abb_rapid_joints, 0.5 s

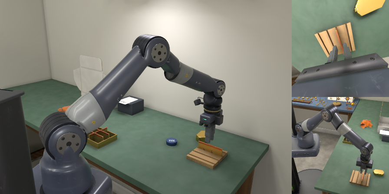R joints 39 58 56 0 65 -108, 518 -374 900, 1 0 -100, 93 -36 1, 20. Torso joints 516. Base. Camera -490 -441 1412, 89 31 -32, 33 -94 0
MoveAbsJ [39.3,58.2,55.9,0.2,65.3,-108.5], vmax, fine, tool0;
g_MoveTo 20.3;
Set_torso [515.8];
Set_base [0.0,0.0,0.0];

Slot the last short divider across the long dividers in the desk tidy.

MoveAbsJ [39.3,59.7,56.1,0.3,63.6,-108.4], vmax, fine, tool0;
Set_base [0.0,0.1,0.0];
